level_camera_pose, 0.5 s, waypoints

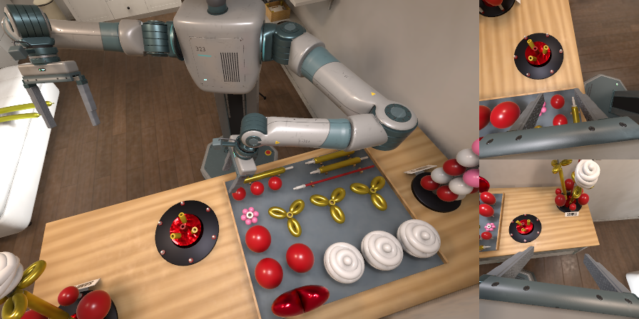R -532 486 447, 1 87 -50, -100 0 -2, 128. L -77 697 348, -34 94 -6, -27 -4 96, 77. Base. Camera 882, -5 85 52, 100 6 0
R367621362501587450400500498128 L481674337466594494473496596077 B500500500

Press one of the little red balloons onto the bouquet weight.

R367622362501587450400500498128 L486693335451587499499500600077
